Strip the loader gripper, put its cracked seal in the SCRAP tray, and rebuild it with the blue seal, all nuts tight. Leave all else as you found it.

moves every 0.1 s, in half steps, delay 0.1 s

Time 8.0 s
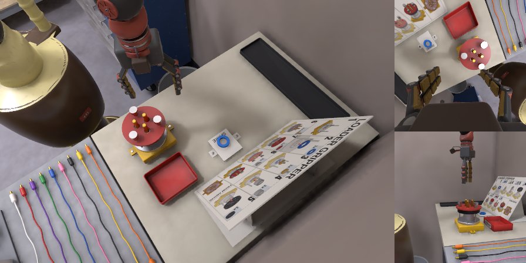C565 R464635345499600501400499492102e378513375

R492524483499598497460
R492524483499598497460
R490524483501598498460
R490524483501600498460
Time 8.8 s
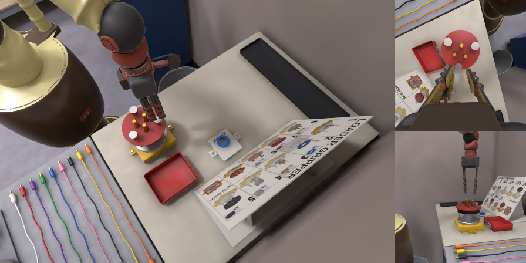C565 R462646338499600500479500598030e382517371

R492508492500546500500
R494500498500518500500
hold
hold
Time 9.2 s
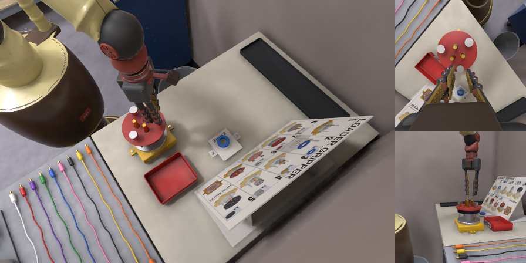C565 R461648337500600500508500600030e383517370

hold
hold
R494496498
R494494498
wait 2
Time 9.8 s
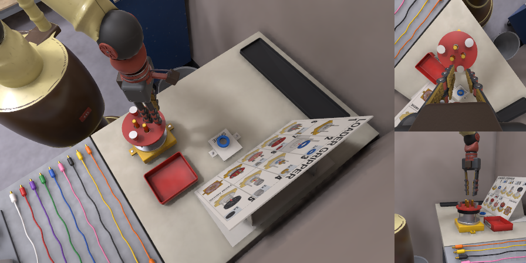C565 R461648337500600500507500600030e382517370

hold
hold
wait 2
R498516499
R500532500
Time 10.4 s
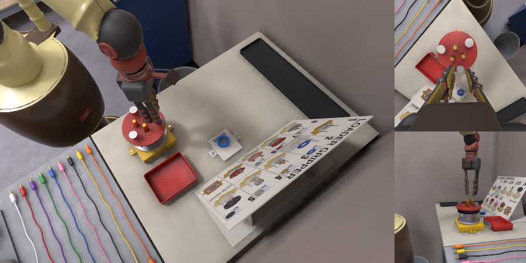C565 R461648337500600500507500600030e382517370

R499536502
R500526500
R496522500
R496518498
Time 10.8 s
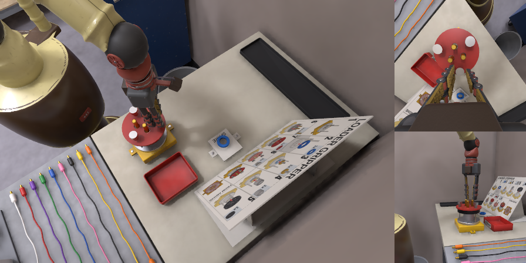C565 R462655337500600500507500600030e386520369

R496510498
hold
hold
R497496501500500500470
hold
